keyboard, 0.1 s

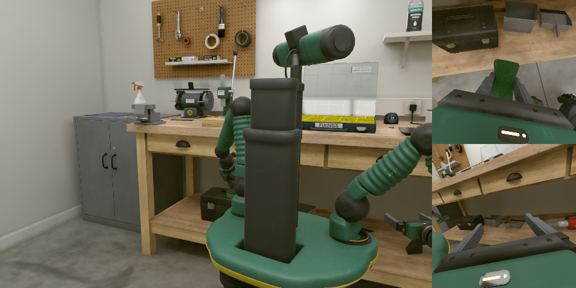R 673 468 1094, 6 7 100, 100 -2 -6, 110. L 102 527 1606, 29 87 40, 70 10 -71, 48. Base. Camera 879, 0 17 98, 100 1 0

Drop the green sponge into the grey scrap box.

R> a1 f11 L> f11 x2
